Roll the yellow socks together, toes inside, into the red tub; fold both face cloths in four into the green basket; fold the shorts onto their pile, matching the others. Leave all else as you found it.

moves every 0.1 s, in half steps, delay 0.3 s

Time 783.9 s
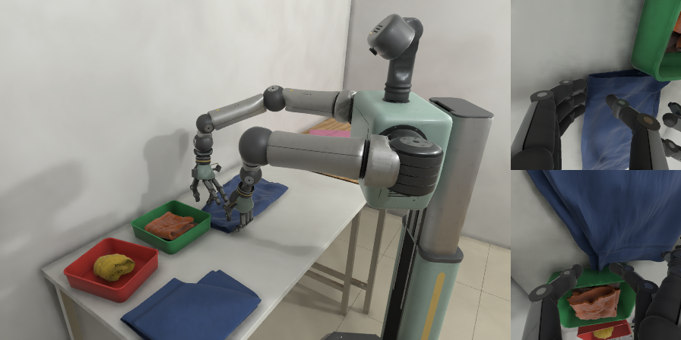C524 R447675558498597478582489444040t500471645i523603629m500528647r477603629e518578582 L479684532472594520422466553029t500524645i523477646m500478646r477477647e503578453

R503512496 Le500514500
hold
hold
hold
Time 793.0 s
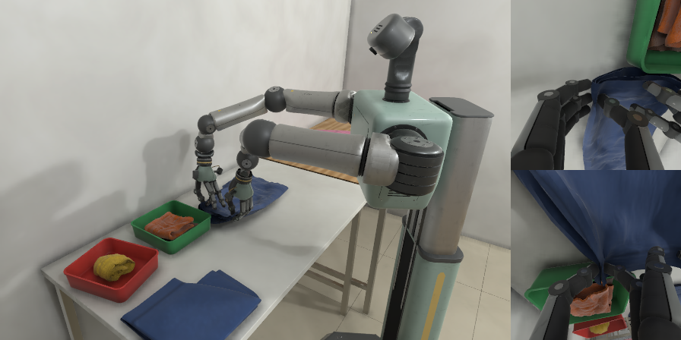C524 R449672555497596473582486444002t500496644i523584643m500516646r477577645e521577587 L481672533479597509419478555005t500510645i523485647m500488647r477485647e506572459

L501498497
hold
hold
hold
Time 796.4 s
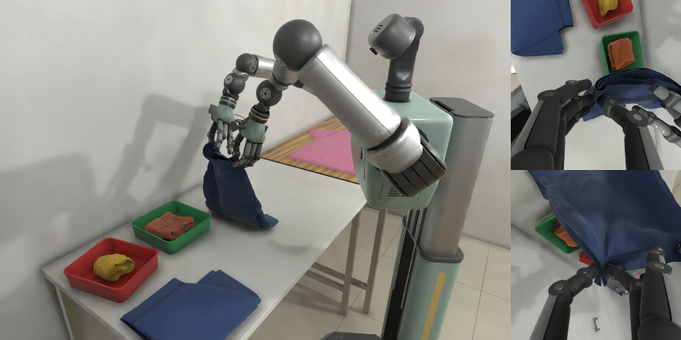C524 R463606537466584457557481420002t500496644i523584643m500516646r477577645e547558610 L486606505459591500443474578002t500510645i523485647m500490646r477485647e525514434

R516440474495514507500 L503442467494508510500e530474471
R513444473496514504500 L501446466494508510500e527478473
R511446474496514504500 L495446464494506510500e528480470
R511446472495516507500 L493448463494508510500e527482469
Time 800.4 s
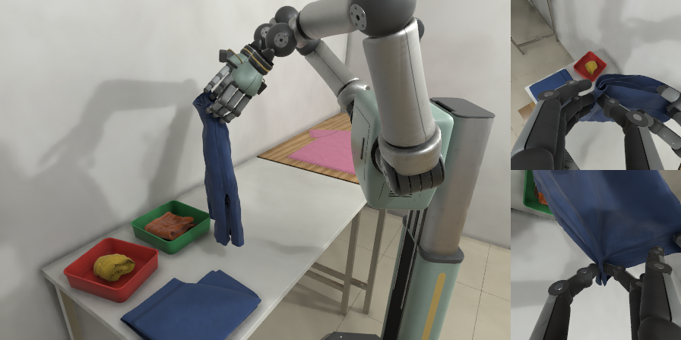C524 R469559510433569472514474404002t500496644i523584643m500516646r477577645e548526594 L475559471432573501478479595002t500510645i523485647m500490646r477485647e551498402

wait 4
R503498496 L501498497
R502498495500502500500 L497498495501502502500
R498498492498504501500 L493498490501504502500
R495496487497504499500e500488487 L490498485498504501500
R494498483496506497500e501480479 L486498480498506501500
R495498480498508496500e495478473 L480496479500508500500
R490496476496510497500e486482469 L477498476500508500500
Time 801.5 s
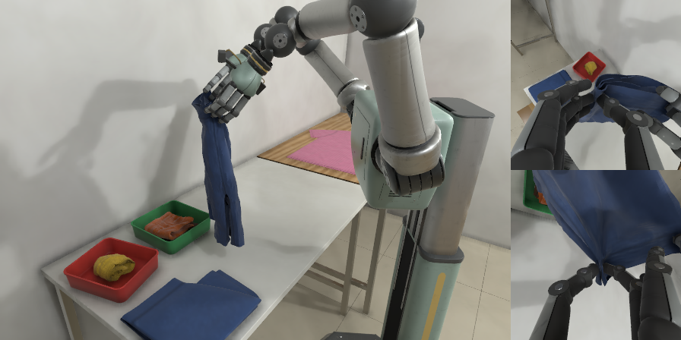C524 R468559509433568472513474404002t500496644i523584643m500516646r477577645e548526593 L473559470431573502480479596002t500510645i523485647m500490646r477485647e551499401

R486496469496512497500 L469498471498510501500
R483498466496512496500 L465498466498512501500e477526458
R482498464493514495500 L461498464498514501500e469536453
R479498459493516495500 L458498461498516501500
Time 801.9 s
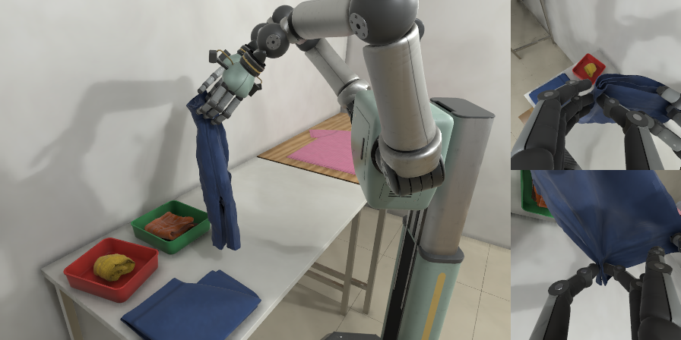C524 R465559504433569475506471404002t500496644i523584643m500516646r477577645e546521585 L468559465431573505486480597002t500510645i523485647m500490646r477485647e549502394

R479498454493516495500e482478442 L455498460498516501500
R478496453491516496500e491472437 L454496458498516501500
R478494453491518496500e487478435 L453496456499516503500
R478496453491516496500 L453496456499516503500
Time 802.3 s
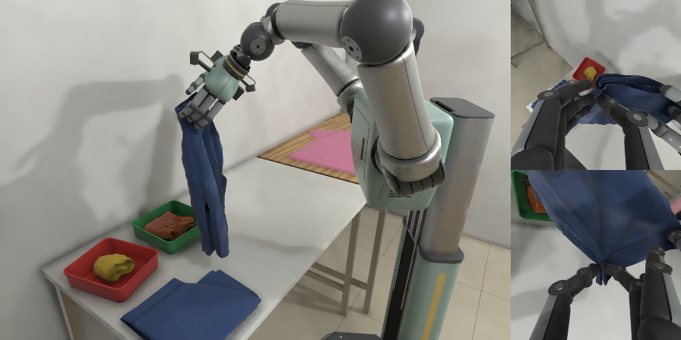C524 R460559496433571479494467406002t500496644i523584643m500515646r477577645e541517574 L458559457432573512497481598002t500510645i523485647m500490646r477485647e544509384

R478498453491516496500 L451498457498518501500
R477498454492516497500 L451498460498518501500
R476498452492516497500 L452498462496516502500
R477498451491516496500e487498430 L453496461496516502500
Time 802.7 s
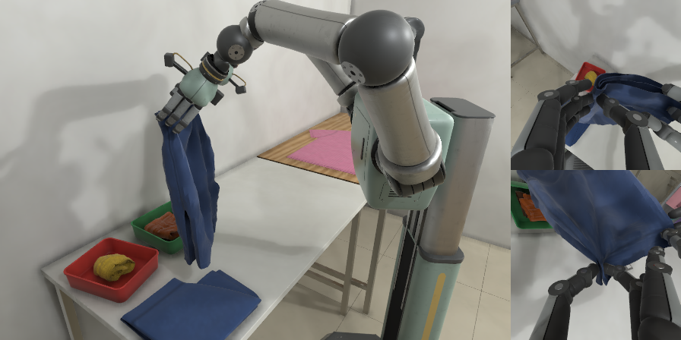C524 R455559485434573483481461410002t500496644i523584643m500515646r477577645e537514560 L447559448433572519510483598002t500510645i523485647m500490646r477485647e542515376

R478498453491514496500e497492428 L455498460498516501500
R478498453492514497500e496498430 L458498461498516501500
R478500453490514498500e490510431 L457502464496514502500
R478504457490512498500e488516437 L459502467496514502500
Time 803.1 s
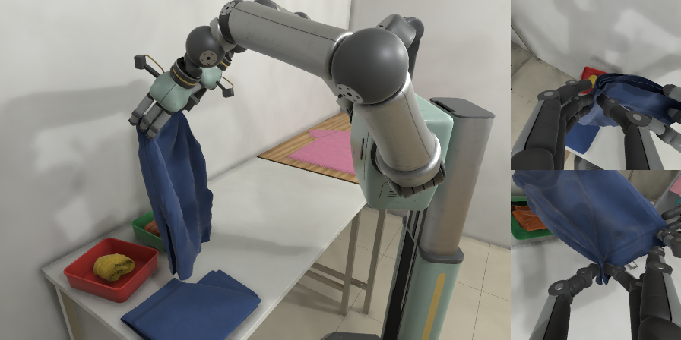C524 R449559475434574486470457415002t500496644i523584643m500515646r477577645e535513548 L437560439436573525521485597002t500510645i523485647m500490646r477485647e540519373

R479504463492512497500e487518439 L462502470496512502500
R484500468492510497500e489516443 L468500476499510503500
R488500468493508499500 L473500478499510503500
R491500473495506498500 L478502480498508501500
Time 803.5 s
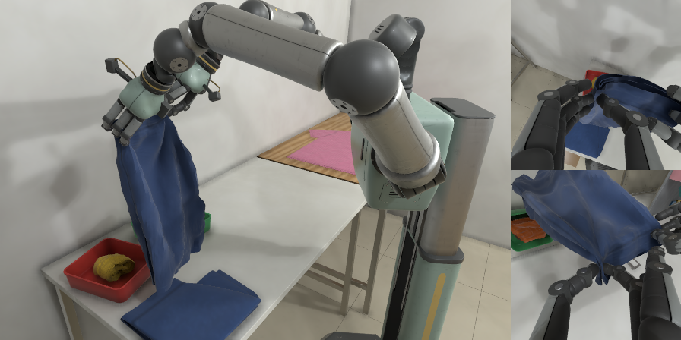C524 R443560463435575488459453422002t500496644i523584643m500515646r477577645e533515530 L425561429439573532533487594002t500510645i523485647m500490646r477485647e536522373

R492500479496506500500 L483500484498506501500
R492500484496506500500 L485500488498506501500
R496500488497504499500 L489498492498504501500
R499500494497502499500 L496498496498502501500
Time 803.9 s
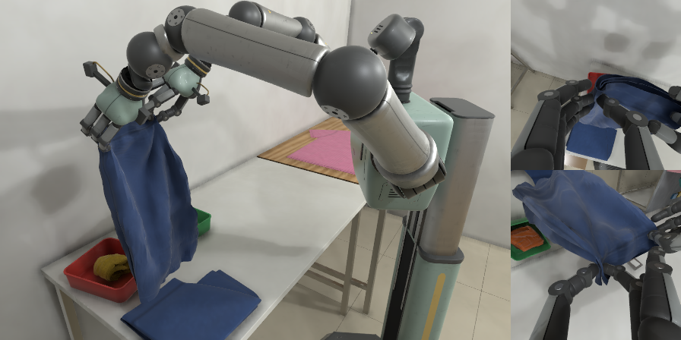C524 R439561456436576489454450427002t500496644i523584643m500515646r477577645e532518521 L419561424441573535539488591002t500510645i523485647m500490646r477485647e533524374

R501498497 L499498498500502500500
hold
hold
hold
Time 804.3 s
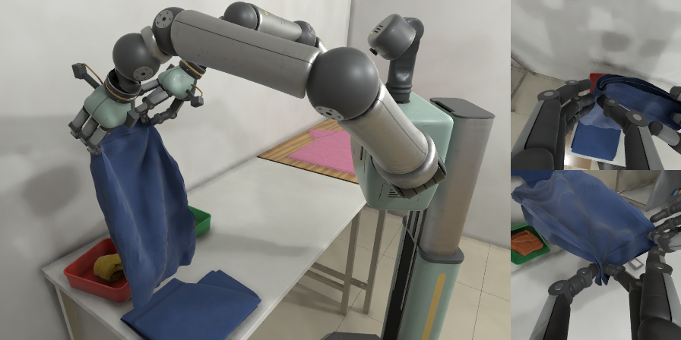C524 R437562454436576489451449429002t500496644i523585643m500515646r477577645e532519517 L416562422442573536542489590002t500510645i523485647m500490646r477485647e532524375

hold
hold
R505498506 L504496504
L505496506
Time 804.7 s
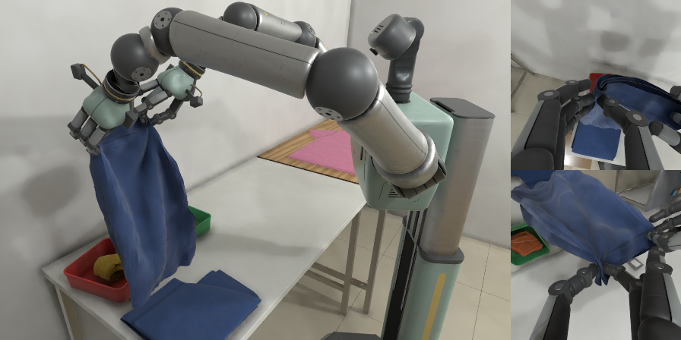C524 R437562453436576489452449429002t500496644i523585643m500515646r477577645e532519517 L416562422442573536543489590002t500510645i523485647m500490646r477485647e532524375

hold
R504496504
hold
hold
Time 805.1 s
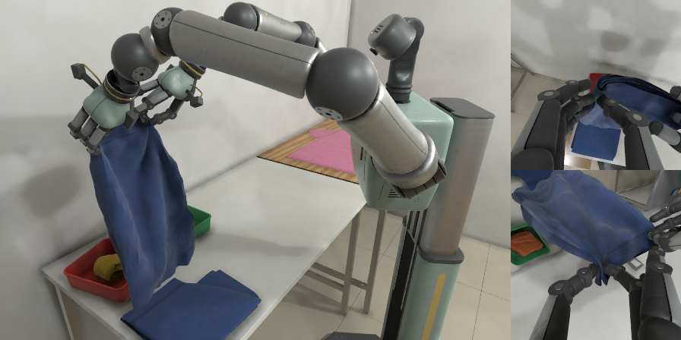C524 R437562454436576489452449429002t500496644i523585643m500515646r477577645e532519518 L416562422442573536542489590002t500510645i523485647m500490646r477485647e532524375

hold
hold
hold
hold
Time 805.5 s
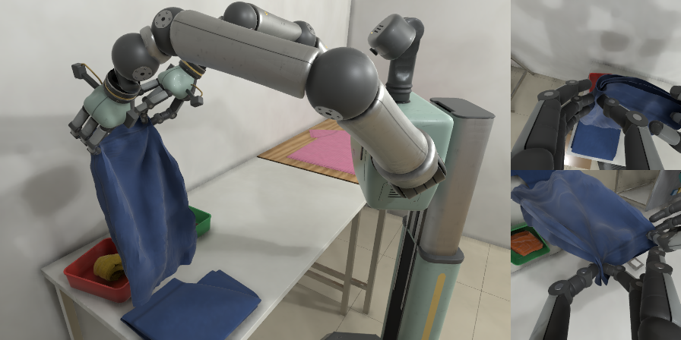C524 R437562454436576489452449429002t500496644i523585643m500515646r477577645e532519518 L416562422442573536542489590002t500510645i523485647m500490646r477485647e532524375

hold
hold
hold
hold
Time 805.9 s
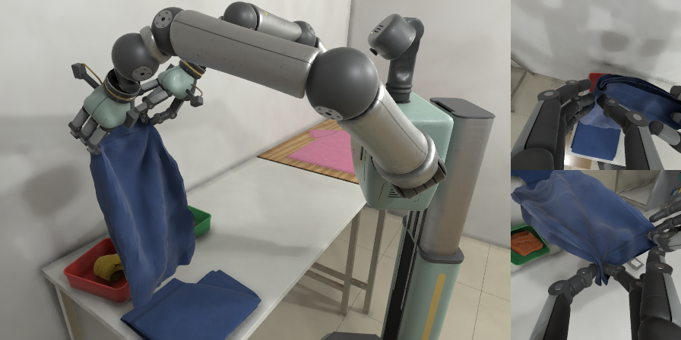C524 R438562454436576489452449429002t500496644i523585643m500515646r477577645e532519518 L416562422442573536542489590002t500510645i523485647m500490646r477485647e532524375

hold
hold
hold
hold
hold
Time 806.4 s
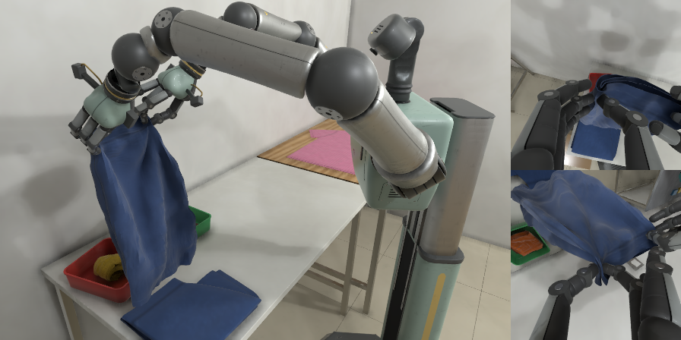C524 R438562454436576489452449429002t500496644i523585643m500515646r477577645e532519518 L416562422442573536542489590002t500510645i523485647m500490646r477485647e532524375

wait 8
R502500504 L502500504
R501504506 L500502504
R499510507 L499508507
R497514508 L497514508
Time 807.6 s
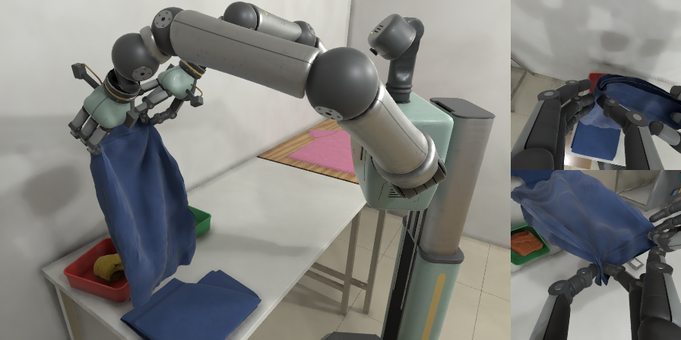C524 R437562454436576489452449429002t500496644i523585643m500515646r477577645e532519518 L416562422442573536542489590002t500510645i523485647m500490646r477485647e532524375

R497518508 L497518508499500498500
R498522510499500498500 L497522508
R500526509 L501526506
R504530504497500499500 L504530503
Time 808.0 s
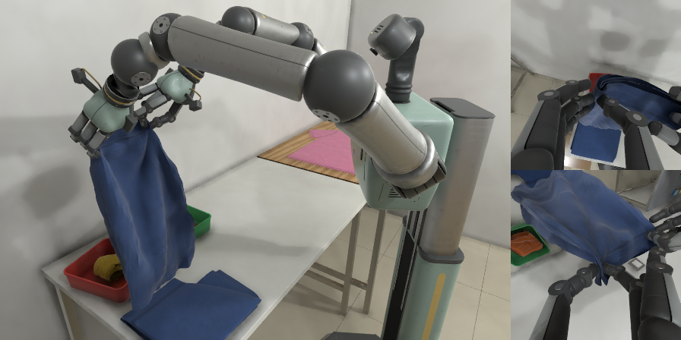C524 R436565455436576489452449429002t500496644i523585643m500515646r477577645e530521519 L415565423442573536542489590002t500510645i523485647m500490646r477485647e530525376

R512530496497498499500 L510530497
R517530494 L517528494
R522526491499498498500 L523526488
R525520487 L525522487
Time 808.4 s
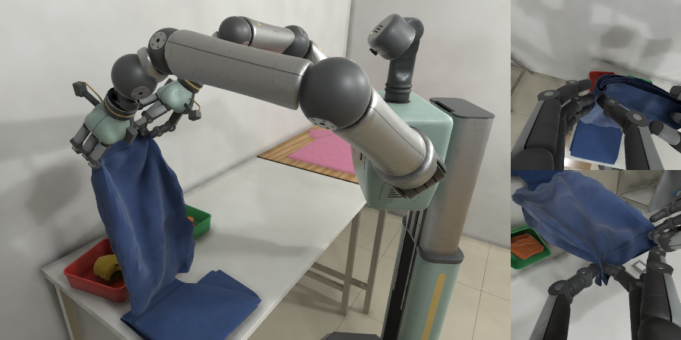C524 R436572455437577488451449429002t500496644i523585643m500515646r477577645e527523523 L415572424443574536542489590002t500510645i523485647m500490646r477485647e530528373

R525518487496500497500 L527516486499502498500
R528518488 L527514486
R526514489499498498500 L526514489497500499500
R529514486499498498500e501500493 L529516486
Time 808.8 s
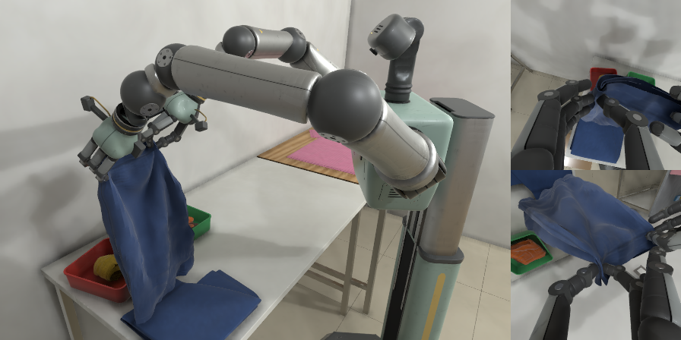C524 R440577452438577487452449429002t500496644i523585642m500515646r477577645e526524524 L419578421443574536542489590002t500510645i523485647m500490646r477485647e532531369

R530512485e503500492 L530512485499500498500
R532510484499500498500e501502493 L531510482e510518479
R533510481498498496500e500502491 L533508481498498496500e512520478
R533508481 L533508481e513512482
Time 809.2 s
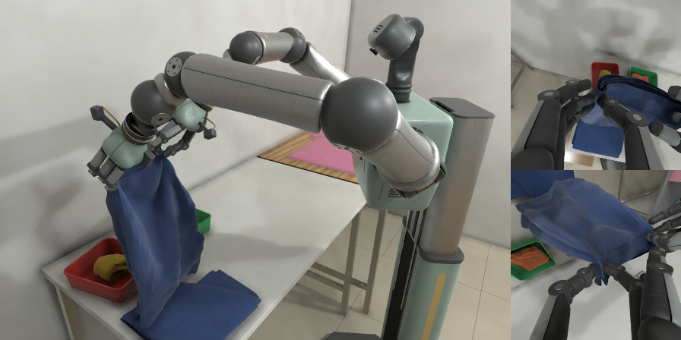C524 R446581448439578485452449429002t500496644i523585642m500515646r477577645e526524524 L425582417444575535542489590002t500510645i523485647m500490646r477485647e537533363

R532504484 L532504484498500496500
R530502485497500499500 L530502485
R527500486 L525498487499500498500
R522500491 L520500490
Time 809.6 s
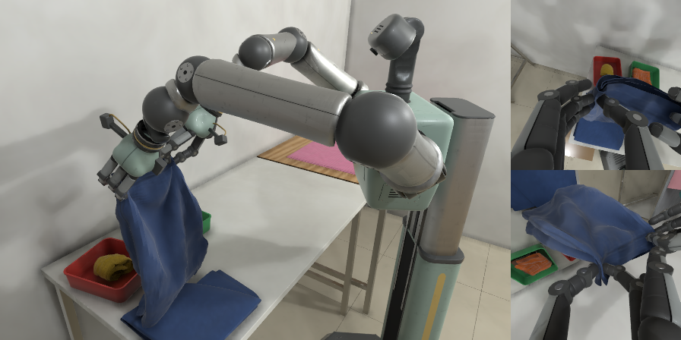C524 R453584444441579484451449429002t500496644i523585642m500515646r477577645e527523522 L432584412445576534541489590002t500510645i523485647m500490646r477485647e541536357

R515498495 L515498495499500498500
R508496498 L510498497
R505496502
hold
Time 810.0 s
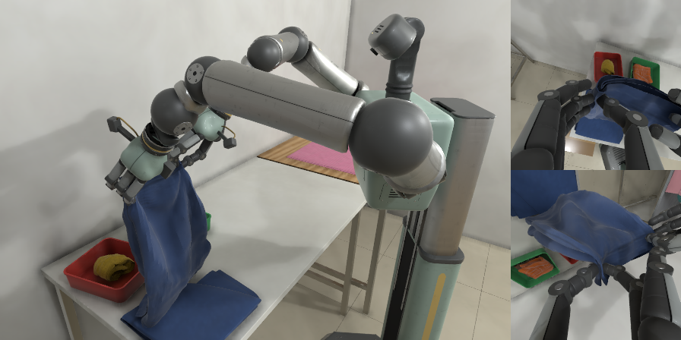C524 R457584441441579484451449429002t500496644i523585642m500515646r477577645e527523521 L436584409446577534541489590002t500510645i523485647m500490646r477485647e544537355

L504496503
hold
hold
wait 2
R507498501 L506498499
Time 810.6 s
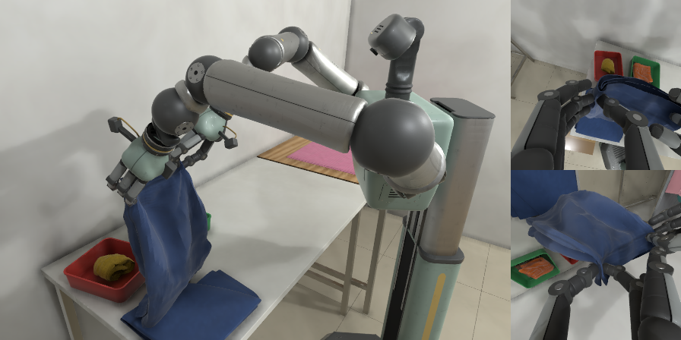C524 R457584441441579484451449429002t500496644i523585642m500515646r477577645e527523521 L436584409446577534541489590002t500510645i523485647m500490646r477485647e544537355

R513500495499498498500 L513498495e499510494
R521500489 L522500491499498498500e501518488
R529502486497500499500 L529502486e507518487
R534504483497500499500 L533502481499500498500
R537504481497498499500 L535502480496500497500
